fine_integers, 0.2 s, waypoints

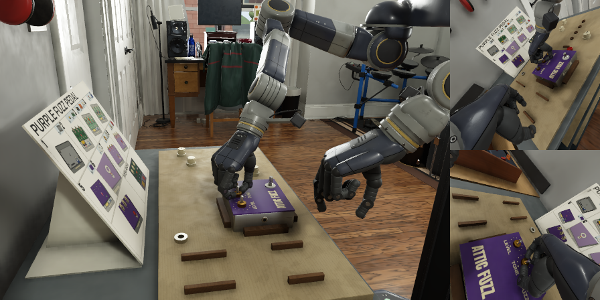R 523 22 54, -2 -2 -100, 81 59 -3, 4, tips 17 33 107, 18 63 108, 6 43 74, -10 40 67, -21 39 60. L 397 226 131, 2 -1 -100, -91 42 -2, 28, tips 15 -17 124, 15 -76 125, 6 -43 74, -10 -40 66, -21 -39 59. Base. Camera 669 680 405, -17 -93 -34, -99 17 1
52342,2158,5439,-14164,-27893,454,446,1711,3345,10653,1781,6254,10750,622,4328,7435,-972,4024,6657,-2133,3892,5999,39735,22564,13133,-16934,26348,-325,2756,1486,-1719,12423,1477,-7624,12548,649,-4327,7443,-963,-3985,6588,-2124,-3869,5924,0,0,0

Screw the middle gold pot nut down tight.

52312,2173,5478,-17554,-25909,318,0,1961,4784,9748,2131,4530,9818,622,4327,7184,-972,4024,6359,-2083,3892,5749,39735,22571,13127,-16933,26346,-322,2746,1504,-1779,12444,1476,-7627,12548,649,-4331,7457,-968,-3976,6585,-2100,-3869,5926,-10,1,-1
